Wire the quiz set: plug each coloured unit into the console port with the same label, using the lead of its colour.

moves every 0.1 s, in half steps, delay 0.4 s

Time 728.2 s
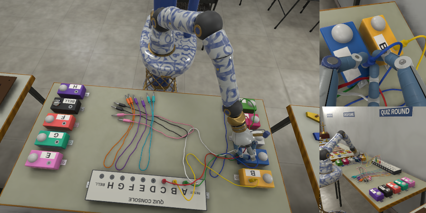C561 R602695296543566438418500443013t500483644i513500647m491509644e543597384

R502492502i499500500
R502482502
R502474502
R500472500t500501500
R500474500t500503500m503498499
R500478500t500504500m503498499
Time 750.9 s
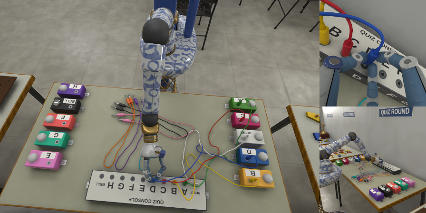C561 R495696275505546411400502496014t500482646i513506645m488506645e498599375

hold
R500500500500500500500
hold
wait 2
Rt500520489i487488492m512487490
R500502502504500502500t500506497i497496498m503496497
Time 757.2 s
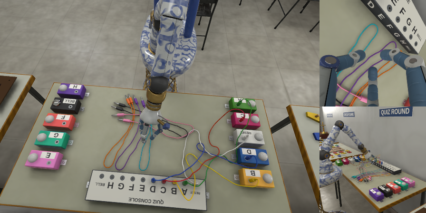C561 R488683317479584450404473494031t500477646i521511646m480512647e516569400

R469518596530486480500
R471530592528484476500
R471542590526484476500
R473550590526484480500
R475554586526486486500
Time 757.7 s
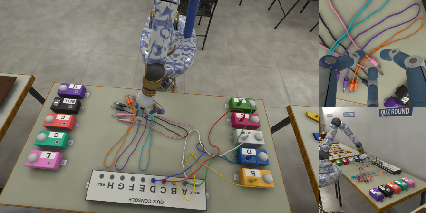C561 R481684343478594476405474483031t500477646i521511646m480512647e508562410

R479554574524488494500
R483548556520492500500
R492534534512496502500
R496522516
R498510504502500500500
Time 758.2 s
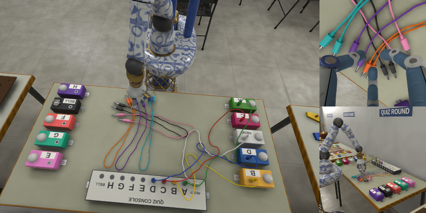C561 R474695367497600497406496467031t500477646i521511646m480512647e491563411

hold
R500500500
hold
hold
R498502500
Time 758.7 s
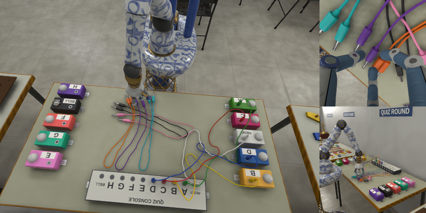C561 R472703376497600507407500463031t500477646i521511646m480512647e488567405

R498506502500498500500
R496514506
R494518508500498500500
R494520506500498500500
R496516504
R498510502
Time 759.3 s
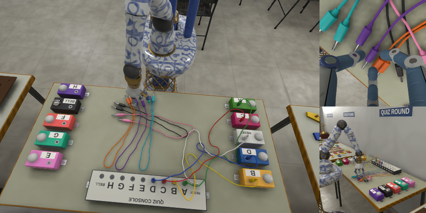C561 R472704376497600507407500462031t500477646i521511646m480512647e488568405

R498504502
R494502502
R490502502
R490504502
R492506500
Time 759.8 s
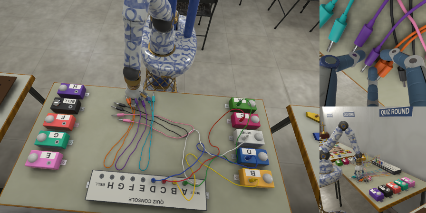C561 R471708378497600507408500461031t500477646i521511646m480511647e486570402

R498508500
R502508500t500502500i498499500m502499500
R504506502t500508500i493496500m507496500
R504504502t500507500i490495500m510494500
R502504502t500501499i498499499m502499499
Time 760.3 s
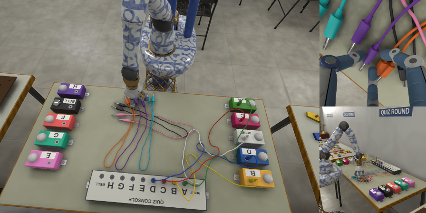C561 R469709378497600507408500461030t500477646i521511646m480511646e485571402

Rt500506496i492495495m508495494
Rt500513493i485491490m515491489
Rt500514493i485491491m516490490
R500502500t500511495i491494495m510492494
Ri492493496m509492495
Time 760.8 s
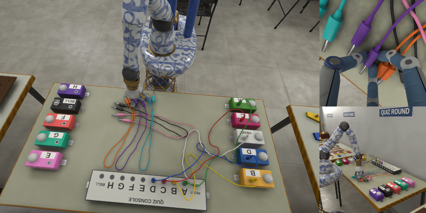C561 R469710378497600506408500461021t500481647i516509647m485509648e485572401

Rt500512495i491492495m510491494
Rt500513494i489491493m512490492
Rt500515493i487489491m514488491
Ri486489491
Rm514487490
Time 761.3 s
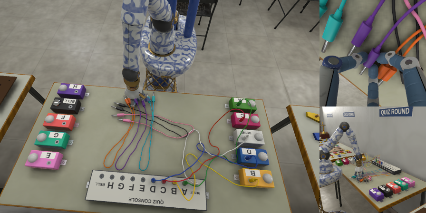C561 R469711378497600507408500461016t500482645i513508644m487508644e484572400

R500500500
R500490500
R500476500i488489492m513487491
R498450500498500500500i485491490m517490489
R492428500498502500500
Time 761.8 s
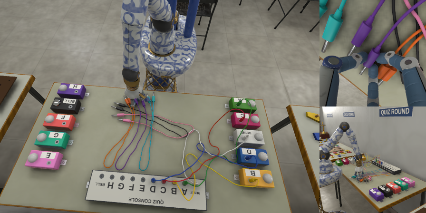C561 R469711378497600507408500461015t500482645i512508644m488508644e484572400

R476412504494508504500
R460406507490514508500
R446408513486520510500
R434412515484526512500
R426422515480528514500
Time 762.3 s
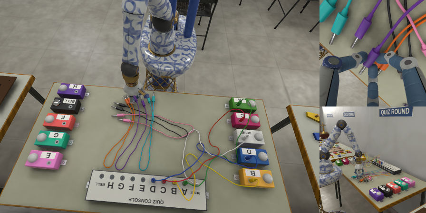C561 R469702378497600506408500461014t500482646i511508644m488508644e487566408

R424432517480528516500
R424454517480528518500
R422474515480528520500
R422490515480528520500
R422498515478528520500
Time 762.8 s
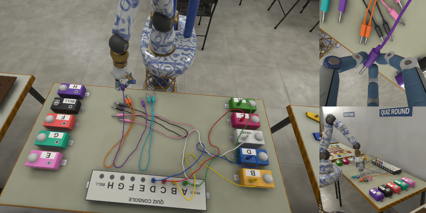C561 R454678381488599493403487481014t500482646i511508644m489508644e494556429

R420502515478526520500
R420502515476524520500
R420502517474524520500
R420502517472522520500
R420504517470520520500e456512491
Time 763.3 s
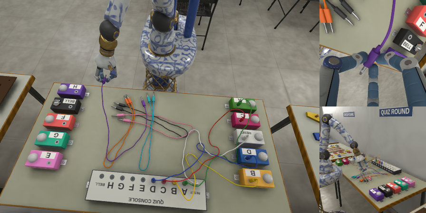C561 R433671384469593480405470510014t500482646i511508644m489508644e495554435

R422504517468518518500e450516493
R436504515466514516500e448516495
R452504511464512514500e450518495
R470506508464512512500
R484508502464514512500
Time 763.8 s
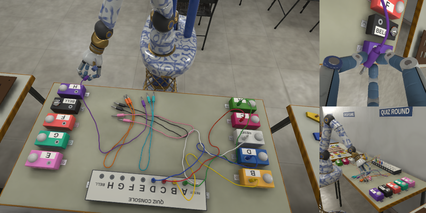C561 R411671388449580468416461537014t500482646i511508644m489508644e486556433

R490510498464514510500
R490514496462514509500
R484520494464514510500
R480524492464514508500
R478526494464516508500
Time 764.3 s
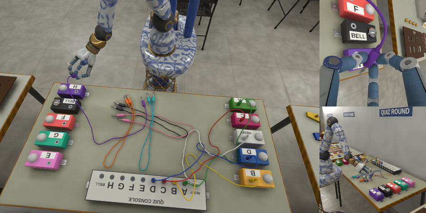C561 R399672390436560453426468559014t500482646i511508644m489508644e474561431

R480528496464516508500
R482528498466518510500
R484526498470520510500
R486526498474518508500
R488524500480516508500
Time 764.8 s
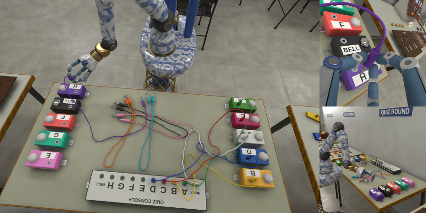C561 R395677388425539446437486577014t500482646i511508644m489508644e458572425

R490516500488510506500
R494508500
R498504500
hold
hold
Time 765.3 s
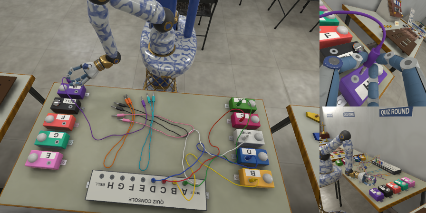C561 R390683388415520452451503587014t500482646i511508644m489508644e444589419

hold
hold
R500504498
R502510498502500500500
R504520496
R504526496502500500500
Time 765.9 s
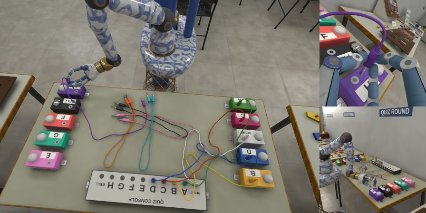C561 R389685388414518453453504588014t500482646i511508644m489508644e443592418

R502526498502500500500
R500520500
R500516500i486491491m515488490
R500512500
R500510500
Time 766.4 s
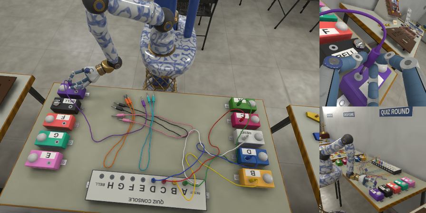C561 R390689387414518453453503588014t500482646i511508644m489508644e441595416

R500508500i486490491m515490490
hold
hold
Rt500516492m510489492
hold
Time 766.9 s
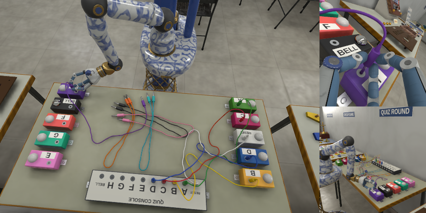C561 R390692387414519453453502588013t500482646i510508643m490508644e440599415

Rt500519490i483488488m512487489
R502502500500500498500t500523487i479485484m517484485
R504502502502500496500i479485483m518484484
R506502504504500490500t500525486i479485483m519483483
R506500504508500484500t500524486i478485483m521485482
R504502502510500476500
R502506500514500472500
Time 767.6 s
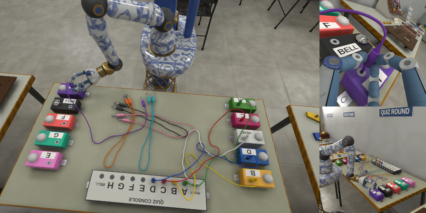C561 R390693387414520453453502588011t500482646i509507643m493508643e440598415

R500510500512500476500i480485484m517484484
R502514500510500480500
R502512500506500486500
R504508502504500492500m515484485
R504508502
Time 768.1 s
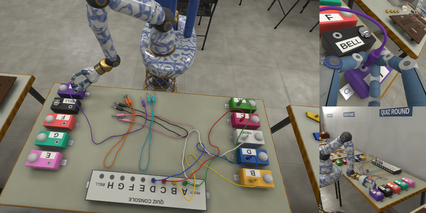C561 R391694388418537456453502588009t500483645i508507642m496508642e445589418

hold
hold
R500500500500500500500t500525486i479485484m514483486
hold
hold
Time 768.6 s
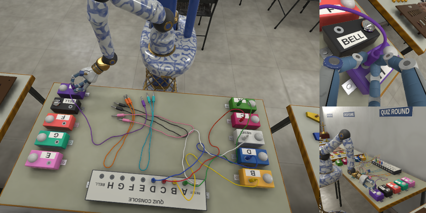C561 R391696388422546458453502588009t500482646i508507642m497508642e447586419

hold
R500500500500500500500
hold
Ri480484483m513482485
hold
Rt500524486i481485484m513484486
R502502500t500512494i491492493m506492494
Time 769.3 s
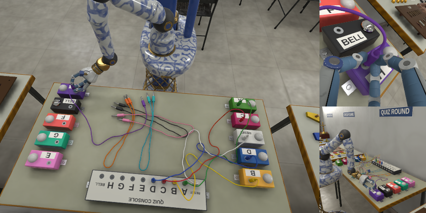C561 R391696388422545457453502588009t500482646i508507642m496507642e447586419

R504506502502500496500t500499500i501500500m499500500
Ri502500500m498501500
R504506502t500499500i502501500m497501500
Rt500499499m497501500
Rt500498500i501501500m497502501
Rt500498500
Rt500499500m496502501
R498500502t500501500i499500500
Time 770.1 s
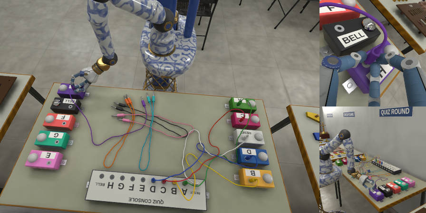C561 R391697388422547458453502588014t500480646i512509643m495508642e447586419

R498498502
R498490502502500498500m496502502
R498478502504498494500m496502502
R498466500508498488500m499500501
R498456500512498480500m501499500
R498456498514500476500m502499499
R498466498512500478500i504501502m497499501
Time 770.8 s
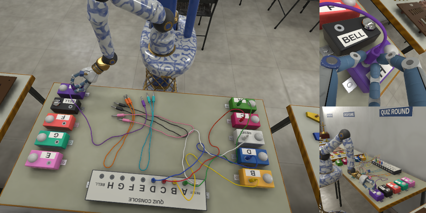C561 R391696388423548458453502588017t500479646i512509643m492510642e448585420

R498478494510498484500t500504500i503499503m496497503
R496490492i502499503
R496496494502500496500t500504501
R498500496t500504501i497498501m502498501
Rt500504500i496497500m503498500
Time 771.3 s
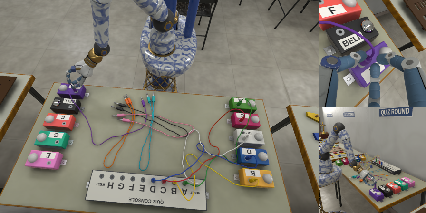C561 R391687388432563463453501588017t500479646i512509644m492510643e459571426

R500502498t500506500i496497500m504498500
Rt500506500i495497500m504498500
R498502498t500505500i495497500m499500500
R498504500t500506500i495497500m499500500
R498508500t500507499i494497499
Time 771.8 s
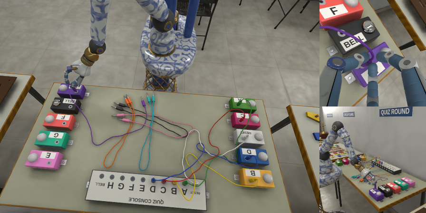C561 R390686387435567464452500588012t500485647i513508647m489506647e461570426

R498518500t500502499i494496499
R498530500t500506497i492495496m504495498
R498540500t500509495i488493493m508492495
R498546500t500510495i489494492m506492496
R496544500t500511495i488493492m506491496
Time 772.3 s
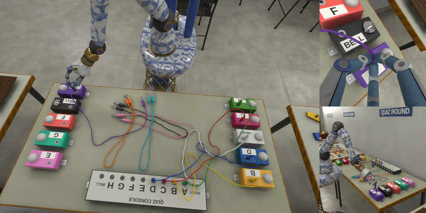C561 R390686387435567464452500588005t500491648i509505648m491508647e461570426

R498534502t500511495i487493492m506491496
R496532502t500512495i485492492m505490496
Rt500514493i483492490m504490496
R496528502m505489496
Rt500515492i481491488m506489495
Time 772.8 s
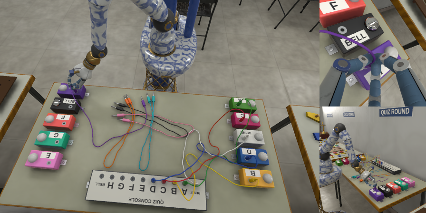C561 R390691386434566464452500588001t500492647i508504647m498508644e457574424

Rt500516492i480490488m506488495
Rt500517491i479490486m507488493
Rt500518491i478489486m508487493
Rt500518490i477489485m509486492
R498526502t500516491i480490486m508489493
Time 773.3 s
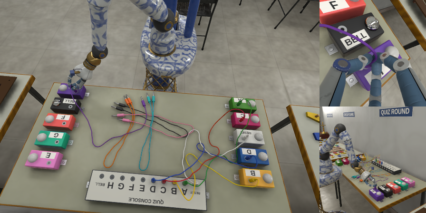C561 R390692386434565463452501588001t500491647i508503647m501508642e456574423

R498522502t500505496i491497493m498494499
R496516504t500491499i506505498m486501503
R496508504t500486500i511508500m480505505
R498500504t500485501i512509501m478505506
R504496504t500487502m477505506
R512490508t500495501i504502501m490501502
R526486516t500501500m499499500
R544480519502498500500
R564474515504494498500
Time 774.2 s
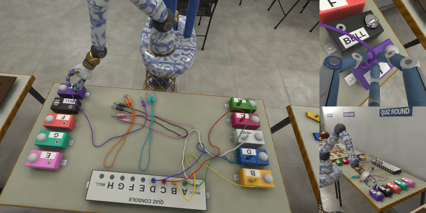C561 R390693387435567464452501588022t500480646i517509646m486511645e457574424

R578474503508488492500m502500500
R584476485512482488500
R584482469516476486500m501500500
R579490457518472484500
R571496449520470482500
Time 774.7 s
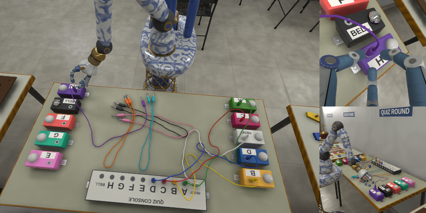C561 R399688390436568464450499587032t500476647i521512647m478512647e463568427

R569498447520470482500
R571498451520470484500
R577498461520468484500
R580496471520470484500
R586498483522470486500
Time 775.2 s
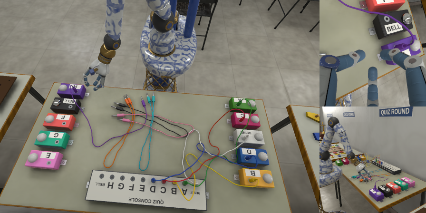C561 R421684383453580463433495574031t500477647i521511647m480512647e477560428

R592498491522472488500
R596500497522472488500
R598502501524472488500
R598508505526472488500
R602520507526474488500
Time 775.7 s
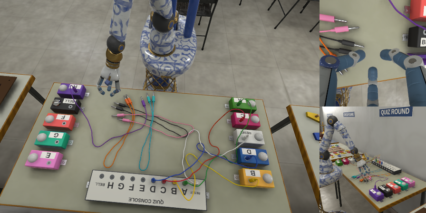C561 R442684374473591469415493552031t500477647i521511647m480512647e487558427

R602534509526474488500e506508470
R598544507524474488500
R596552507524474488500
R590556505520478488500
R576554507516482490500
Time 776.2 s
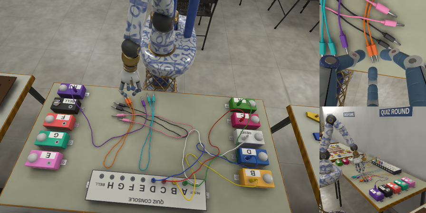C561 R468686375488598486404492527031t500477647i521511647m480512647e497557425

R552544507512486492500
R530530506506492494500
R512516504
hold
R500502500
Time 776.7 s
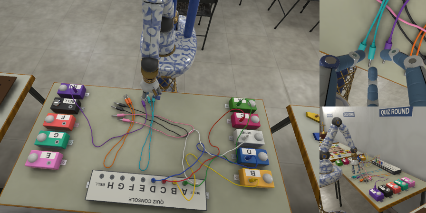C561 R492699378498600504400498505031t500477647i521511647m480512647e498562411

hold
R500500500
R500500502
R500504504
R498510508502498500500
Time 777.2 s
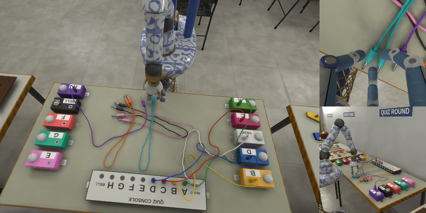C561 R496703379500600507400500501031t500477647i521511647m480512647e498565406

R496516510
R496520510500498500500
R498520508
R498514506500498500500
R498508502
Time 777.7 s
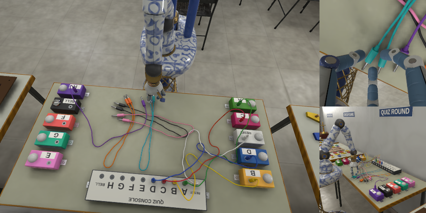C561 R496705380500600507400500501031t500477647i521511647m480512647e498565405

R496504504
R494502506i499501500
R492502506i499502500
R492506504
R494508504
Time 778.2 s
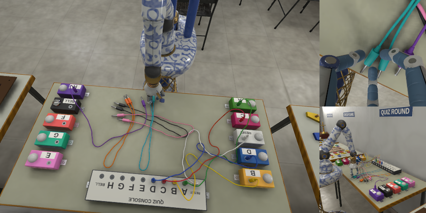C561 R495708381500600507400500499031t500477647i521511647m480512647e497568402

R498510502
R502512502t500505500i496501501m505497500
R504512502t500511500i492498501m510494499
R504506500t500508500i495498500m506496499
Rt500503498i495497498m505497497
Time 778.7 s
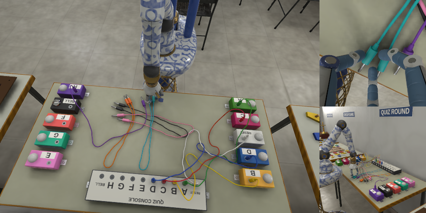C561 R493709382500600507400500499030t500477647i519509645m480512647e496568402

Rt500508494i488492492m512492491
R500506500t500514491i481488487m519488487
Ri483489489m517489489
R500502500t500516492m516489490
Rt500515493m515489491
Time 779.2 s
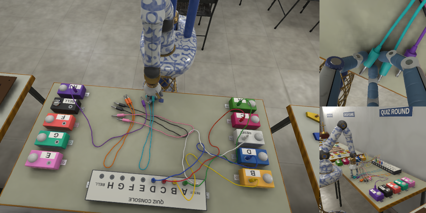C561 R494711383500600507400500499020t500482647i515510646m485509647e496569400

Ri485489491
hold
hold
hold
R500490500
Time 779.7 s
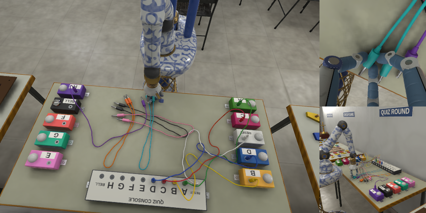C561 R494711383500600507400500499015t500482645i512508644m488508644e496570400

R500476500i486488491m514488491
R498452500t500516492
R494432498498502502500
R478416492492506504500
R462410483486510504500
R446412475480516506500
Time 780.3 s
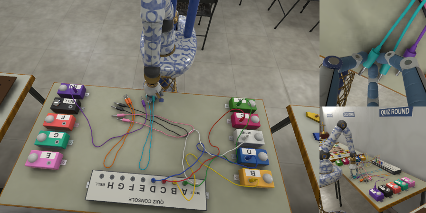C561 R494709383500600507400500499015t500482646i512508644m488507645e497568402

R434416469476520508500t500517492i487488491m513488491
R428426465474520510500
R424432463472522510500
R424450463472522510500
R425466461472524512500
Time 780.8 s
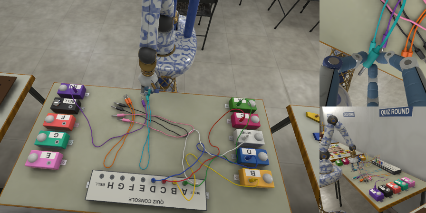C561 R487688379497600497400498507015t500482646i512507645m488507645e499557424

R423482459472524514500t500518491i487487491
R421494459470524514500
R421502459470522514500t500516492i483491489m517490489
R417504457470520516500
R415504455470518518500
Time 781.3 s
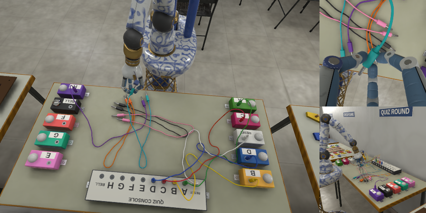C561 R467672368486596474404494528015t500482646i512507645m488507645e500554436

R413502455472516518500
R413504455472512520500t500516492i489491493e473524442
R413504453474510520500
R413506451474506520500
R411508451474504522500
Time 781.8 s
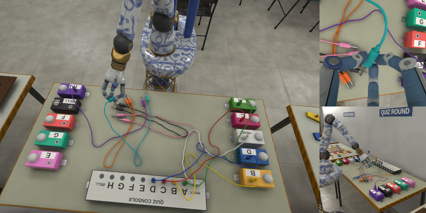C561 R445672356468583455412492547012t500482646i508507643m489508644e495556427

R409512447474502520500
R409516443476502518500
R409520443476502516500
R411522441476502516500i490490493m515488490
R413526439476502516500
